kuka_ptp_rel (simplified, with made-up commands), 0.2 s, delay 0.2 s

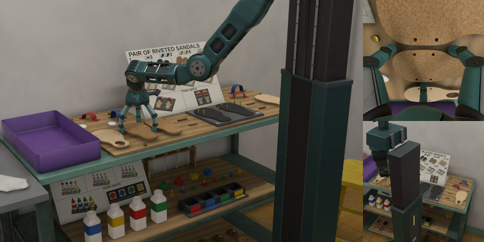R joints 51 32 57 -36 -70 -114, 355 -430 30, 0 0 -100, 34 94 0, 123, tips 0 -71 153, 58 33 153, -61 35 153. Torso joints 721. Base. Camera 915 1214 636, -39 -86 -32, -91 42 -1

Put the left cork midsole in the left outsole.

PTP_REL {A1 0.02, A2 0.02, A3 -0.05, A4 0.01, A5 0.03, A6 -0.01}
GRIP(107.6)
SET_thumb({thumb_x 0.0, thumb_y 12.2, thumb_z 0.0})
SET_index({index_x -3.9, index_y -2.0, index_z 0.0})
SET_middle({middle_x 7.7, middle_y -4.6, middle_z 0.1})
